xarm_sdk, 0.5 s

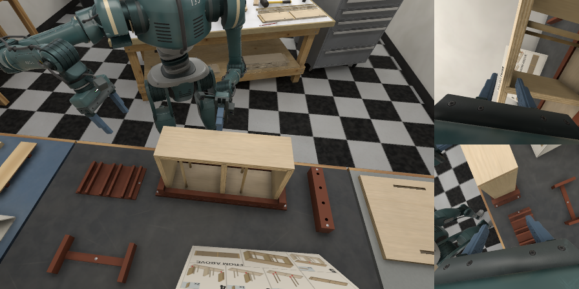R 375 -289 312, 21 27 -94, 79 -61 0, 80. L 468 12 247, 88 -47 1, 1 0 -100, 40. Base. Camera 918 -180 803, -56 23 -80, 37 93 1
right.set_servo_cartesian([375.4, -289.2, 312.0, 179.9, -19.9, 52.3])
right.set_gripper_position(617)
left.set_servo_cartesian([467.7, 12.2, 247.2, -89.5, 0.4, -118.0])
left.set_gripper_position(308)
base.move(0.0, 0.0, 0.0)

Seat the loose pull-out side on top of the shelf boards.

right.set_servo_cartesian([375.7, -289.2, 312.3, 179.9, -19.9, 52.3])
left.set_servo_cartesian([468.1, 91.6, 287.5, -89.3, 0.3, -118.0])
base.move(0.0, 0.1, 0.0)
